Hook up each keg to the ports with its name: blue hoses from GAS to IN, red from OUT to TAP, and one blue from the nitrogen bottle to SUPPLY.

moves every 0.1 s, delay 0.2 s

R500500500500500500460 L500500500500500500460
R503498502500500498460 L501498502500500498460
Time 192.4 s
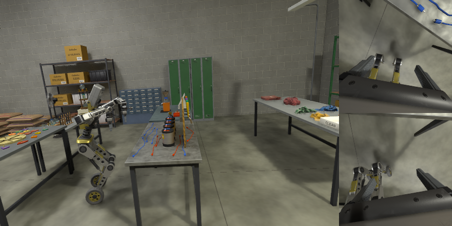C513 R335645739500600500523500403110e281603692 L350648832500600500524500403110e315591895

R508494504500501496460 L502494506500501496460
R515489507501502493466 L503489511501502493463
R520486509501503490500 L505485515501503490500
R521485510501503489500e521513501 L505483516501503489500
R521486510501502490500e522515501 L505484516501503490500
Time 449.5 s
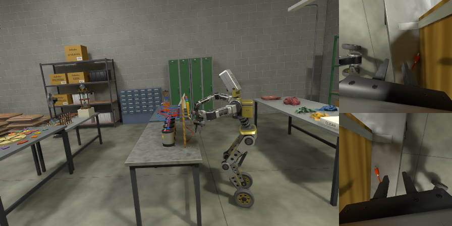C513 R565672879481597516594514530036e644598884 L560672742479597486409486538037e583612679

R494502498503497500540 L504504503496505501540
R493503498504496500523 L504505505495506502513
R492504498506495500500 L501508506493507503500
R490505498507495501500 L497511506492509503500
R489508498508494501500 L492513505491511503500
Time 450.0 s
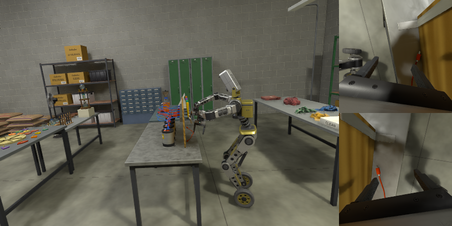C513 R562673878480596520593512536099e640598882 L561674744476595481412487546089e580613684

R489510497509492500500 L488513504490512503500
R490512498509492500500 L485512503489512504500
R491513499509492501500 L484511502489512504500
R493513499509492501500 L484510501490512503500
R496512500508494500500 L485509501492510503500
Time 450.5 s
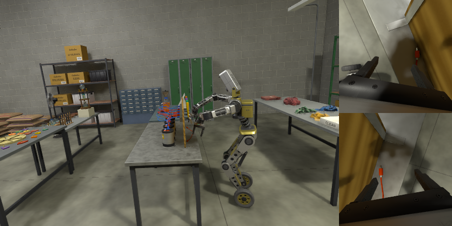C513 R557678877475591532587506550099e634600877 L555681746465588470425493566089e577616693

R497511500506495500500e493502494 L485508501493508503500
R498512500504496500500 L486508501494507502500
R499512500502498500500 L487508501
R500510500 L489507500
R500505500 L494504500
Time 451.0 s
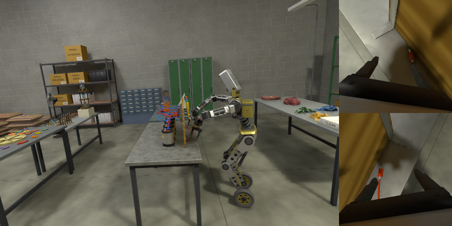C513 R555684877471587540581500558099e631602874 L548685746456582464437500577089e576616698

hold
hold
hold
hold
R495502500 L495502501500501500500
R490504500 L489504501
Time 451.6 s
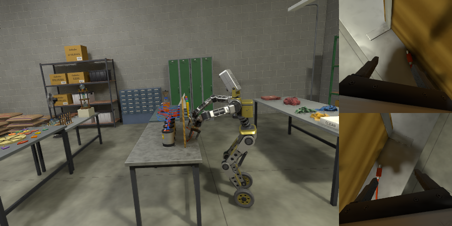C513 R555687877471587540581500559099e630604874 L545687746456582464437500578089e576617699

R487506500501500500500 L486505501
R487506500 L487505502
R490505500 L490505502
R493505500 L494505500
R497506500 L497507500
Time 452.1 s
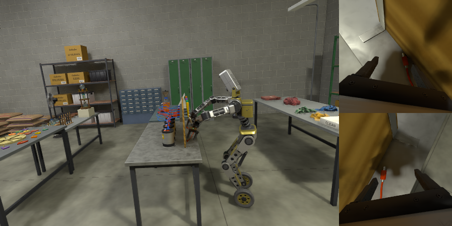C513 R549690877471587541581499559099e626608869 L538690747455582464438500578089e575618701

R499508500 L499509500
R500509501 L500508500
R500508500 L500507500
R500506500 L500506500
R500504500 L500504500
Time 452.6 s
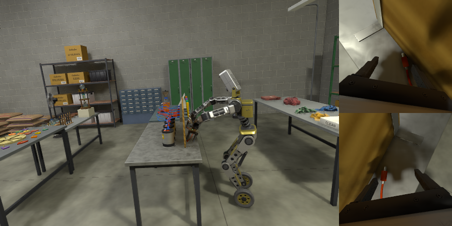C513 R548694877471586541581499559099e625611868 L537694747455582464438500579089e575620702

L500502500
hold
hold
R500500500500500500460 L500500500500500501460
R500500500500500500460 L500500500500500501460
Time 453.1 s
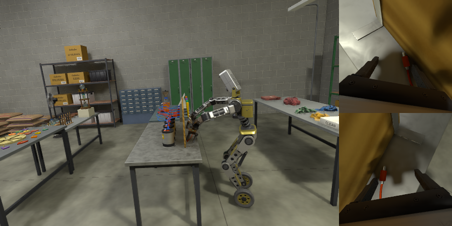C513 R548695877471586541581500559099e625611867 L537695747455582465438500578089e576620702

R500500500500500500460 L500500500500500500460
R500500500500500500460 L500500500500500500460
R500500500500500500460 L500500500500500500471
R500500500500500500480
hold
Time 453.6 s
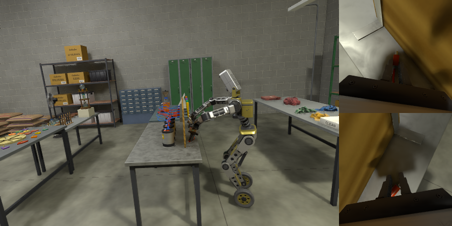C513 R548695877471586541581500559005e625611867 L538695747454582464438500578015e576620702

hold
hold
hold
hold
L500500500
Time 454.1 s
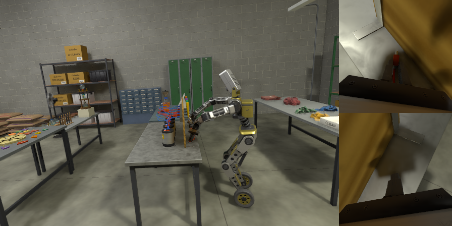C513 R548695877471586541581500559000e625611867 L538695747455582464438500578015e576620702

hold
hold
hold
L500500500500500500510
L500500500500500500509
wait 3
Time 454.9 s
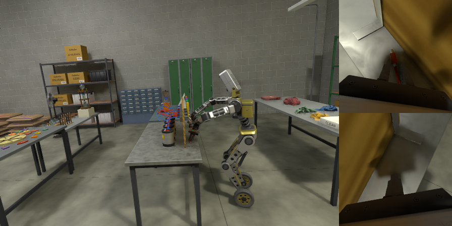C513 R548695877471586541581500559000e625611867 L538695747455582464438500578024e576620702

hold
L498501499
L496501497
L495501496
L495501496
L496500497
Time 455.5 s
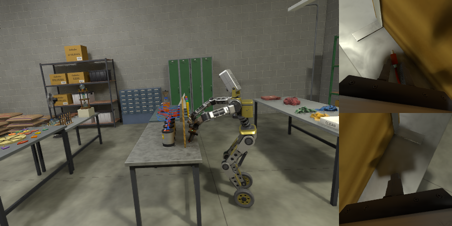C513 R548695877471586541581500559000e625611867 L537695746455582464438500578024e576620702

hold
hold
L500500500500500500476
hold
L500501500
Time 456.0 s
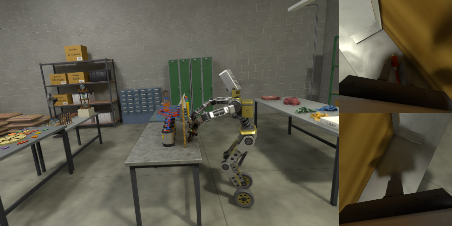C513 R548695877471586541581500559000e625611867 L535695745455582464438500578017e576620701

hold
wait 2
L500501500500501500510
L500501500500501500509
hold
hold
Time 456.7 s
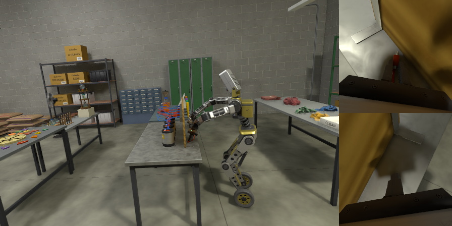C513 R548695877471586541581500559000e625611867 L535695745454582465438500579025e576620701

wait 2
L499500499
L497500498
L496500497
L496500497
L497500498
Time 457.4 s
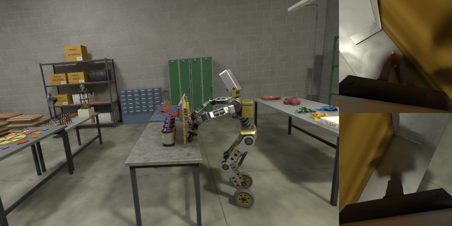C513 R548695877471586541581500559000e625611867 L535695745454582465439500579024e576620700

L498500499
hold
hold
L500500500500500500476
hold
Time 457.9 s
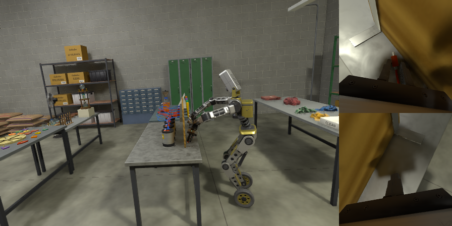C513 R548695877471586541581500559000e625611867 L533695744454582465439500579024e576620700

hold
hold
hold
hold
R502496500
R504490500
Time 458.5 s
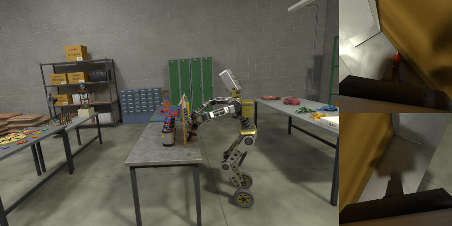C513 R548695877471586541581500559000e625611867 L533695744454582465439500579015e576620700

R506485500500501500500
R508483497500503500540
R513486493500507500540
R517492487500510500540
R519497483500511500534
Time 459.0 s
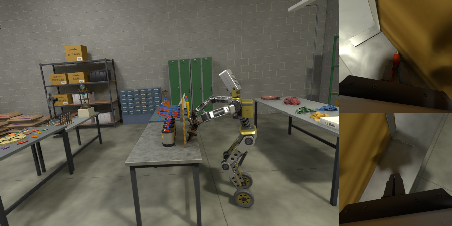C513 R551688876472586542583500556019e627607870 L533695744454582465439500579015e576620700

R519499483500512500500
R517501485500511500500
R514501486500508500500
R511501489500506500500
R507500493500505499500
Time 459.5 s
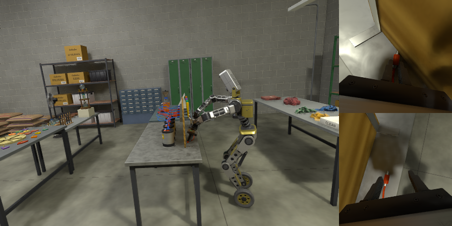C513 R562687867481586547593500536068e627603871 L533695744454582465439500579015e576620700

R503500497
R501501499
hold
R500500500
R500500500500500500524
